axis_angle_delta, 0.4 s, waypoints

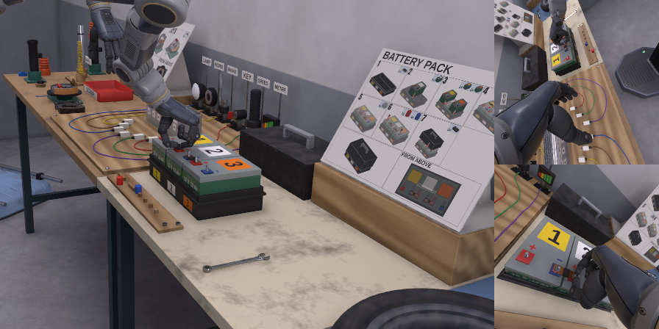R 482 -128 103, 0 1 -100, 98 -19 0, 0, tips 17 35 106, 19 55 108, 7 45 62, -10 42 56, -21 41 51. L 420 269 251, -7 25 -97, -25 93 26, 85, tips 15 3 124, 21 -97 125, 4 -97 125, -12 -98 122, -27 -94 107. Base. Camera -91 -1344 534, 50 80 -32, 86 -51 6

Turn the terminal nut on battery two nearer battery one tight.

right position: -0.3 0.4 -0.2; rotation: -0.01 0.01 -1.00 43.0; thumb: 0.1 0.5 -0.2; index: 0.1 -0.6 -0.4; middle: 0.0 -0.1 0.1; ring: 0.0 -0.1 0.1; little: 0.1 -0.1 0.1
left position: 0.0 0.1 0.0; rotation: -1.00 0.02 0.05 0.1; gripper: 8.5; thumb: 0.0 0.0 -0.1; index: 0.0 0.0 0.0; middle: 0.0 0.0 0.0; ring: 0.0 0.0 0.0; little: -0.1 -0.3 -0.1
base: 0.0 0.0 0.0
